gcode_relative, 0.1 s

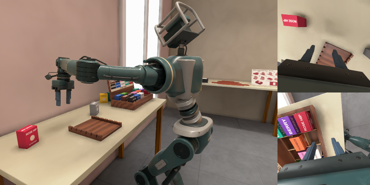R 446 -301 151, 0 -1 -100, -97 -25 0, 51. L 448 496 163, -4 11 -99, 39 -91 -12, 59. Base. Camera -369 848 405, 62 -75 -22, -77 -64 2

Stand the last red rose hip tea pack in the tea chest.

T2 G91 G1 X0.8 Y8.7 Z0.0 A0.4 B-0.3 C4.1 S59.0
